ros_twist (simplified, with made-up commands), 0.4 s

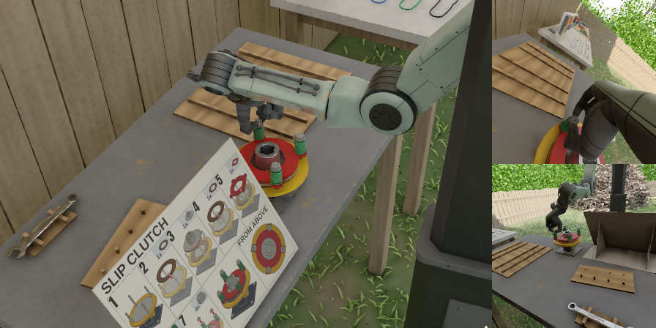R 223 547 142, 1 0 -100, 93 -36 0, 8, tips 22 36 129, 24 72 131, 8 54 76, -13 52 68. Base. Camera -866 82 1149, 66 31 -69, 37 -93 -6

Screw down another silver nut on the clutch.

twist: {linear: {x: 0.004, y: 0.003, z: 0.000}, angular: {x: 0.00, y: 0.02, z: 1.35}}
gripper: {position: 0.014}
thumb: {thumb_x: 0.000, thumb_y: -0.010, thumb_z: 0.000}
index: {index_x: -0.001, index_y: 0.015, index_z: 0.000}
middle: {middle_x: 0.000, middle_y: 0.000, middle_z: 0.004}
ring: {ring_x: 0.000, ring_y: -0.001, ring_z: 0.004}
cmd_vel: {linear: {x: 0.000, y: 0.000}, angular: {z: 0.000}}
